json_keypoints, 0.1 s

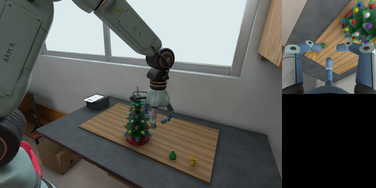R 400 -166 159, -1 1 -100, 93 36 -1, 40, tips 0 -28 133, 25 14 133, -24 14 133. Base. Camera -35 -435 482, 73 58 -36, 62 -78 0
{"arm": {"points": [401.0, -166.4, 279.3, 371.4, -176.5, 159.6, 427.8, -155.0, 159.0], "thumb": [0.0, -28.0, 132.7], "index": [24.6, 14.5, 132.6], "middle": [-24.0, 14.4, 132.6]}, "base": [0.0, 0.0, 0.000]}

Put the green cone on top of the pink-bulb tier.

{"arm": {"points": [413.0, -192.3, 234.3, 382.9, -200.5, 114.6, 440.9, -184.6, 114.0], "thumb": [0.0, -27.5, 133.0], "index": [24.7, 14.5, 132.5], "middle": [-24.0, 14.5, 132.5]}, "base": [-0.3, 0.1, 0.000]}
